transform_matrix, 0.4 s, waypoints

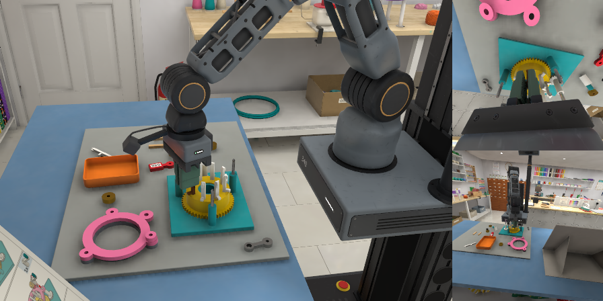R 481 116 97, 0 0 -100, 38 -93 0, 7. Base. Camera 529 799 573, -15 -84 -52, -99 16 3
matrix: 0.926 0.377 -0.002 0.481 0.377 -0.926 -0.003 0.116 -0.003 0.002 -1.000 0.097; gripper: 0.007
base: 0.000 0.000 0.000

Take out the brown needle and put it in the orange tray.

matrix: 0.860 0.511 0.001 0.501 0.509 -0.856 -0.096 0.099 -0.049 0.083 -0.995 0.211; gripper: 0.000
